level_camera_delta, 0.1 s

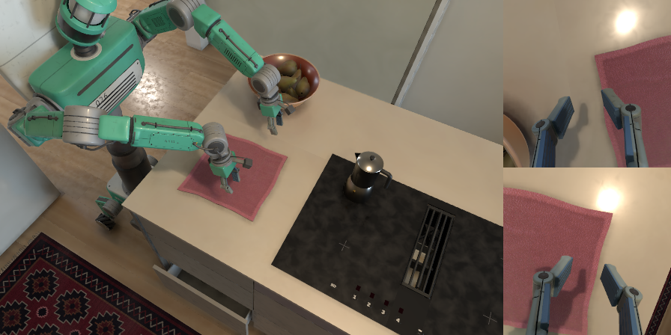R -63 1048 636, 21 97 -10, -45 0 -89, 38. L 91 1046 878, 22 97 -10, -44 0 -90, 38. Base. Camera 1166, 0 83 56, 100 0 0

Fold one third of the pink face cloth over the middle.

R537530473497499494500 L509530458497500495500 B500500500
